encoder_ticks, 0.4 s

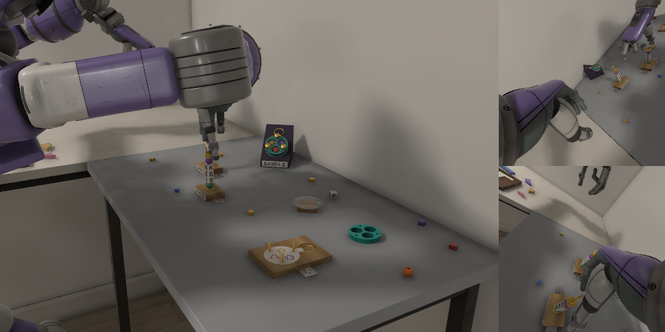R joints 137 37 -102 107 102 -46 -5, 498 2 897, 0 -1 -100, 30 95 -1, 66, tips 9 -19 120, 19 31 93, 4 93 125, -10 40 66. L joints 119 87 -60 120 96 -76 11, 450 320 1001, 0 0 -100, -92 39 0, 36, tips 15 -21 125, 24 -72 125, 6 -72 125, -10 -40 66. Torso joints 304. Base. Camera 98 -922 1214, 45 83 -34, 88 -47 0
3610,2466,885,3263,3206,1519,1986,66,9,-19,120,19,31,93,4,93,125,-10,40,66,3407,3042,1370,3412,3139,1184,2178,36,15,-21,125,24,-72,125,6,-72,125,-10,-40,66,304,0,0,2048

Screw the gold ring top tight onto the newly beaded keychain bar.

3485,2418,1017,3132,3401,1310,1479,66,9,-19,120,19,31,93,4,93,125,-10,40,66,3399,3041,1380,3412,3139,1183,2179,37,15,-21,125,24,-72,125,6,-72,125,-10,-40,66,304,0,0,2048
